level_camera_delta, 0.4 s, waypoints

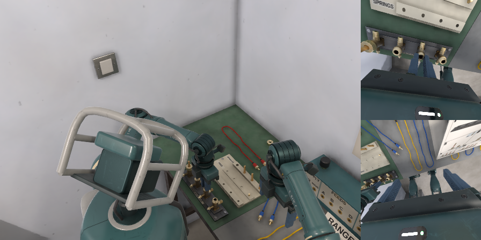R 200 829 594, 0 100 0, 39 0 -92, 110. L 12 1017 835, 0 100 0, 49 0 -87, 14. Base. Camera 1096, -5 64 77, 100 8 0

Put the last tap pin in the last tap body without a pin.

L505487500500500500506
